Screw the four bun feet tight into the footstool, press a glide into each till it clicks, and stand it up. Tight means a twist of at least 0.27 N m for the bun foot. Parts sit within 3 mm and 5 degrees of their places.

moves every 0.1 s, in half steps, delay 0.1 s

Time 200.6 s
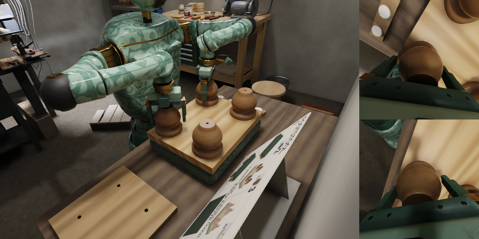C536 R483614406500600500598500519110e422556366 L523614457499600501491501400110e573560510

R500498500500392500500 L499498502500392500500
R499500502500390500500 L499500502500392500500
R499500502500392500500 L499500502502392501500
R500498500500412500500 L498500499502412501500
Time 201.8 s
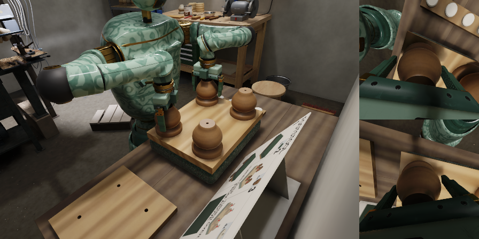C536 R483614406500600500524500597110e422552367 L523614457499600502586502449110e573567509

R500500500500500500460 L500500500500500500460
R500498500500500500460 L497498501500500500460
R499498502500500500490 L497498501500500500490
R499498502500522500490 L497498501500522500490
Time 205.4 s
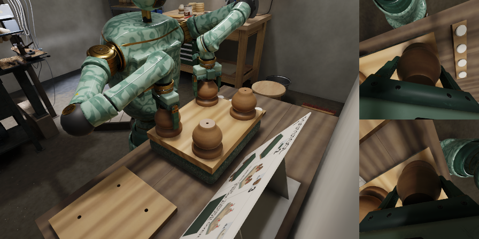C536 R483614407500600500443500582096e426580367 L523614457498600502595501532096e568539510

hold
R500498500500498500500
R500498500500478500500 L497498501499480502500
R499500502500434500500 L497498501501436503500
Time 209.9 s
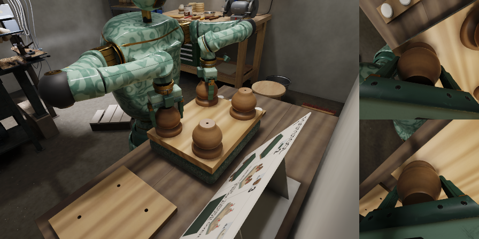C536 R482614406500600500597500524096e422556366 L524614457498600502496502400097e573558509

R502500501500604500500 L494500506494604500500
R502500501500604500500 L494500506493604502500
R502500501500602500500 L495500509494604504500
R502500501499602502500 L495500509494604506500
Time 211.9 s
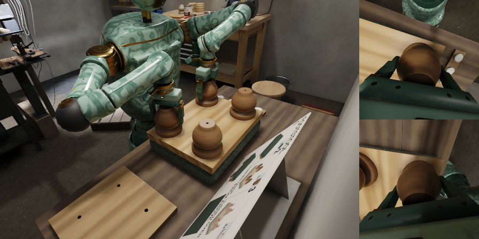C536 R482614407500600500413499550096e425577367 L522614457497600502572501569097e569540510

R501498498498562499500 L503500503496562501500
R501498498498544499500 L501500503497542501500
R501498498500528500500 L501500503499526502500
L501500503499514502500
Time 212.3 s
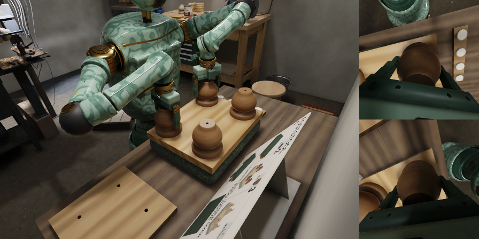C536 R482615407500600500439500580096e425579367 L523614457498600502593501536097e568539510

hold
hold
R500500500500500500500 L500500500500500500500
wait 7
R500500500500500500514 L500500500500500500514
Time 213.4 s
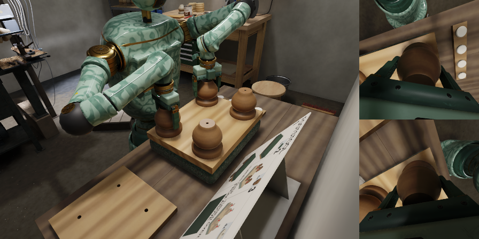C536 R482615407500600500441500581096e425579367 L523614457498600502594501534097e568539510

hold
hold
hold
R499496502 L499496502
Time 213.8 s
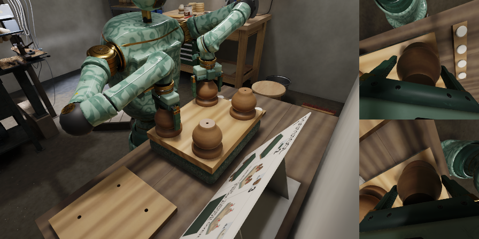C536 R483615406500600500441499581110e425579367 L523614457498600502594501534110e568539510

R500490500500496500500 L499488502499496502500
R500480500498490499500 L499474502499486502500
R498464499498476499500 L499450502500466500500
R497448501500460500500 L499430502500448500500
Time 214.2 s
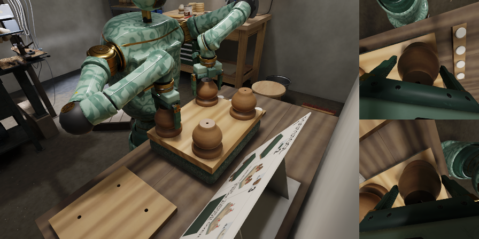C536 R483612406500600500438500579110e426577367 L523612457497600502592502538110e569538511

R497432501500446500500 L506418506500432500500
R501424498498438499500 L519416513499420502500
R503432484497434497500 L547442524494414504500
R504448468496434492500 L574474537488414504500
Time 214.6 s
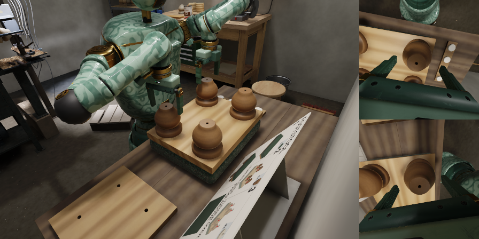C536 R483596405501600499410501544110e426563366 L526593459496600499556503583110e569531523

R506468449492436487500 L592494547485416506500
R509484434489436484500 L598502549484416505500
R511494423489436482500 L603506551484414505500
R512496420488438479500 L603506551484416505500
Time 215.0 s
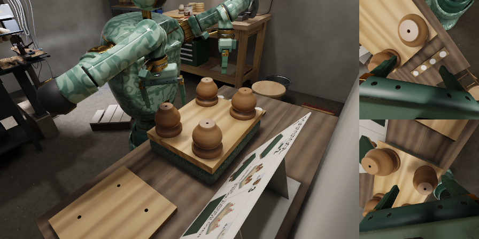C536 R484591393512599496401512495110e414560366 L547592469497599484493515599110e572539549

R512500420486438479500 L603506551484416503500e486536599
R511504422483438480500 L601508552484416503500e481536589
R511506422482438479500 L591518549484416505500e481542576
R511510422480440479500 L579532543480416508500
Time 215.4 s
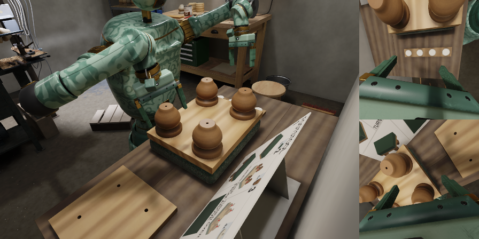C536 R487591375529596496418523448110e402563368 L569593480507596472435525572110e569548569

R511514422475440479500 L558552534477418511500
R511518422473442479500 L539568528476418515500
R512522424471444478500 L518586521473420518500
R512524426471444478500 L502600513470422520500
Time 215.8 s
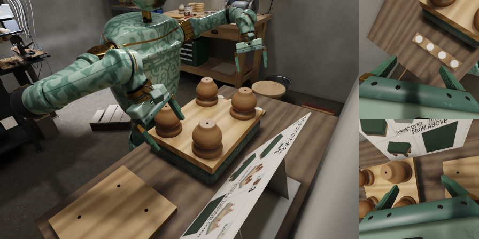C536 R489594360543590497448521417110e396565370 L580604486515592465405524522110e566557578

R509524427471446478500 L492604510470426520500
R509524434471450480500 L489598509470432520500
R508520450478464484500 L490574505476450515500
R504512470487478489500 L492546504484468510500
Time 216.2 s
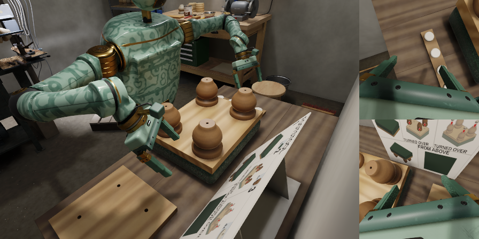C536 R491600343558582499493504400110e394568371 L579628489525586456409505458110e562566584

R502506486493490496500 L495522503
hold
R499500502498500499500 L497502501500500500500
hold
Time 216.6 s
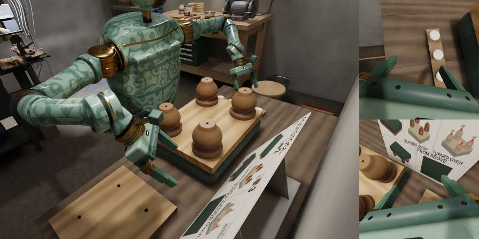C536 R491601340560580500500500400110e394569371 L579632489527585454414500450110e562567585

hold
hold
B494496500
B484489500
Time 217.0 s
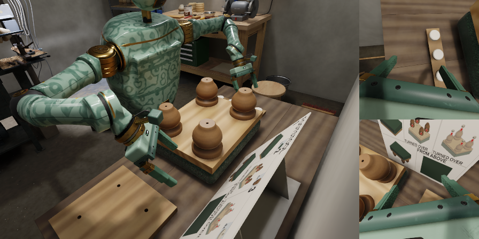C536 R491601340560580500500499400110e392569371 L578632489527585454414500449110e560567585

L494494500 B475482500
B468477500
B464475500
B463474500
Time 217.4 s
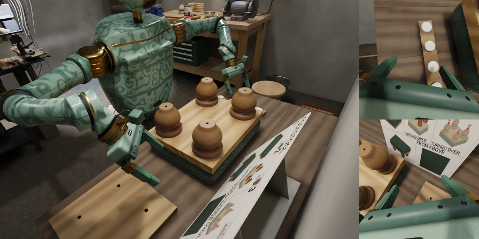C536 R476601341560580500500499400110e376569373 L564632490527585454414500449110e544567586

B466476500
B473481500
B482488500
hold
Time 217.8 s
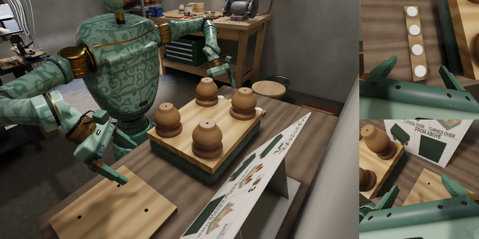C536 R460601343561579499500499400110e362569374 L547631492527585454414500449110e530567587

hold
hold
R498498499
hold
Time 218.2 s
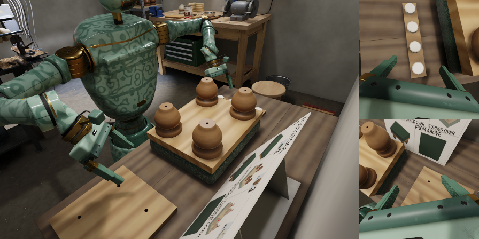C536 R459601343560580500500500400110e361569374 L546632492527585454414500449110e530567587

hold
hold
hold
L497502501500500500460
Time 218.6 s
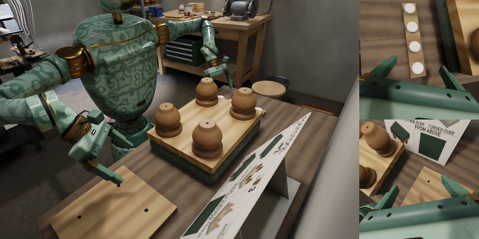C536 R459601343560580500500499400110e362569374 L546632492527585454414500449110e530567587

L497516501500500500460
L497532501502500501460
L497538501502500501482
L497538501
